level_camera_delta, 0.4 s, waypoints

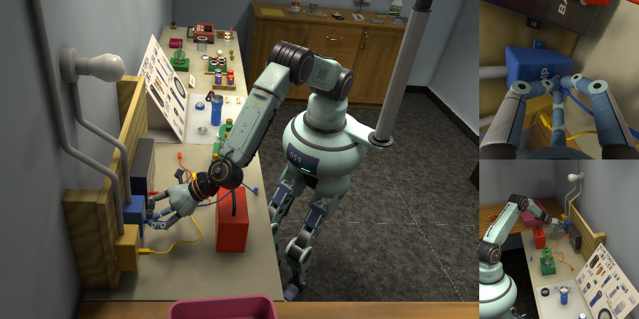R -168 782 770, -77 63 -8, 64 75 -17, 5, tips 0 -7 142, 11 5 143, -12 5 143. Base. Camera 874, 6 59 81, 100 -10 0

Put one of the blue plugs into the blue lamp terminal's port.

R500500500500500500495t500500500i497500499m503499498 B500500500
